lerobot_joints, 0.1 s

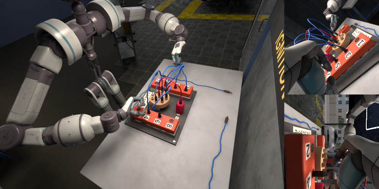R joints 10 62 -26 123 125 -38 -135, 470 -142 142, 65 58 -49, -53 81 26, 7, tips 24 39 133, 27 76 134, 8 56 95. L joints 32 77 -38 115 121 -46 -85, 523 298 163, 32 -25 -91, 2 97 -26, 6, tips 24 -39 133, 26 -77 135, 9 -54 93. Torso joints 562. Base. Camera 799 -596 807, -43 57 -70, 87 48 -14
{"right_j1.pos": 9.8, "right_j2.pos": 62.3, "right_j3.pos": -25.7, "right_j4.pos": 123.5, "right_j5.pos": 124.8, "right_j6.pos": -38.0, "right_j7.pos": -135.2, "right_grip.pos": 6, "right_thumb_x.pos": 23.9, "right_thumb_y.pos": 38.8, "right_thumb_z.pos": 133.5, "right_index_x.pos": 26.5, "right_index_y.pos": 76.1, "right_index_z.pos": 134.5, "right_middle_x.pos": 8.3, "right_middle_y.pos": 55.6, "right_middle_z.pos": 94.8, "left_j1.pos": 31.8, "left_j2.pos": 76.9, "left_j3.pos": -37.7, "left_j4.pos": 114.6, "left_j5.pos": 120.6, "left_j6.pos": -46.2, "left_j7.pos": -85.2, "left_grip.pos": 5, "left_thumb_x.pos": 24.1, "left_thumb_y.pos": -39.1, "left_thumb_z.pos": 132.7, "left_index_x.pos": 26.2, "left_index_y.pos": -77.4, "left_index_z.pos": 135.3, "left_middle_x.pos": 8.9, "left_middle_y.pos": -54.2, "left_middle_z.pos": 92.5, "t1.pos": 562.3, "forward.pos": 0.0, "left.pos": 0.0, "turn_left.pos": 0.0}

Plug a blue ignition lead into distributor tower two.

{"right_j1.pos": 19.0, "right_j2.pos": 66.1, "right_j3.pos": -31.9, "right_j4.pos": 127.0, "right_j5.pos": 120.9, "right_j6.pos": -37.7, "right_j7.pos": -118.3, "right_grip.pos": 6, "right_thumb_x.pos": 24.3, "right_thumb_y.pos": 37.8, "right_thumb_z.pos": 133.0, "right_index_x.pos": 26.3, "right_index_y.pos": 76.4, "right_index_z.pos": 134.6, "right_middle_x.pos": 8.3, "right_middle_y.pos": 54.6, "right_middle_z.pos": 92.8, "left_j1.pos": 31.8, "left_j2.pos": 76.9, "left_j3.pos": -37.8, "left_j4.pos": 114.5, "left_j5.pos": 120.5, "left_j6.pos": -46.2, "left_j7.pos": -85.2, "left_grip.pos": 5, "left_thumb_x.pos": 24.3, "left_thumb_y.pos": -39.2, "left_thumb_z.pos": 132.7, "left_index_x.pos": 26.2, "left_index_y.pos": -77.3, "left_index_z.pos": 135.3, "left_middle_x.pos": 8.9, "left_middle_y.pos": -54.2, "left_middle_z.pos": 92.7, "t1.pos": 562.8, "forward.pos": 0.0, "left.pos": 0.1, "turn_left.pos": 0.0}
